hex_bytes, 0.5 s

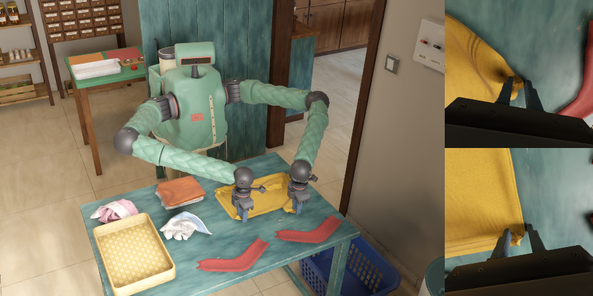R 74 1267 1441, -1 100 0, 44 1 -90, 34. L 314 1267 1489, 0 100 1, 33 1 -95, 25. Base. Camera 1282, 0 54 84, 100 1 0

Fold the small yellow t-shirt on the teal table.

7FA7B68018007F9803E1B8047BF8047F780B803E5E800800800
